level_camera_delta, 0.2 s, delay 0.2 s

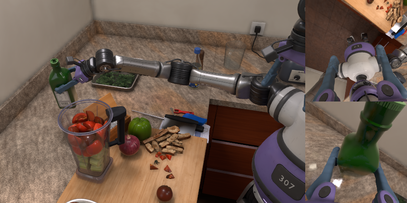R -358 619 936, -87 49 7, -3 -19 98, 82. L 314 381 530, 0 100 0, -52 0 85, 100. Camera 889, 0 61 79, 100 0 0

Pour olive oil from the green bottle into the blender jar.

R551427458522505502491 L501500500500500500500
